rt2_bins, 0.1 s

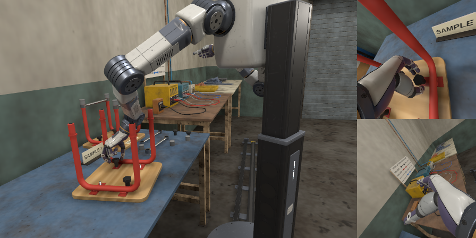R 570 -231 1260, 85 46 -25, 49 -86 11, 96, tips 15 -12 123, 21 106 124, 4 106 125, -13 107 122, -28 104 102. L 435 453 783, 1 0 -100, -36 -93 0, 40, tips 15 -19 125, 24 -74 125, 6 -74 125, -10 -41 64, -22 -40 58. Base. Camera -479 818 1201, 75 -62 -25, -65 -76 -4

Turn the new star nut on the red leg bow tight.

0 128 128 128 128 128 128 0 128 128 128 128 128 128 128 128 128 128 128 128 128 128 128 128 128 128 128 127 163 174 128 126 128 128 130 128 128 130 128 128 129 129 128 129 129 128 128 128
